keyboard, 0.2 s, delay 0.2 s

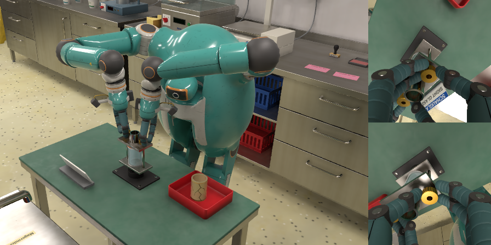R -173 605 1102, 12 99 4, -29 -1 96, 19, tips 0 -19 145, 12 16 146, -12 18 146. L -101 605 1049, -12 99 2, -15 0 -99, 13, tips 0 16 143, 12 -9 143, -12 -18 145. Base. Camera 763, 1 46 89, 100 -3 0

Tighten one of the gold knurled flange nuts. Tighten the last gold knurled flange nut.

R> d1 w3 e25 x19 thumb 0 -3 2 index 0 2 1 middle 0 2 1 L> a2 s2 e25 x13 thumb 0 10 7 index 0 -8 5 middle 0 -8 4
